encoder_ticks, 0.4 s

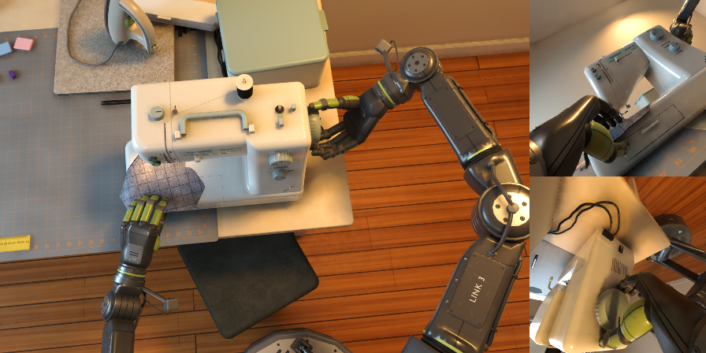R joints -44 101 30 56 163 -91 104, 451 -509 230, 58 81 6, -24 25 -94, 87, tips 15 -4 124, 21 98 125, 4 98 125, -12 99 122, -28 98 106. L joints 65 -2 -92 39 -145 -34 -143, 614 -199 69, 36 -79 -50, -20 45 -87, 33, tips 15 -23 125, 21 -71 125, 4 -71 125, -12 -71 122, -27 -73 109. Torso joints 301. Camera 313 -182 1050, 17 -22 -96, -77 -64 1
1543,3196,2395,2691,3904,1012,3230,87,15,-4,124,21,98,125,4,98,125,-12,99,122,-28,98,106,2782,2022,1004,2488,394,1658,417,33,15,-23,125,21,-71,125,4,-71,125,-12,-71,122,-27,-73,109,301

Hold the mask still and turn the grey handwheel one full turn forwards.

1543,3196,2395,2690,3904,1011,3230,61,15,9,125,21,83,125,4,84,125,-12,85,122,-27,88,109,2784,2037,1008,2515,396,1671,410,22,15,-29,125,21,-66,125,4,-65,125,-12,-65,122,-27,-67,109,301
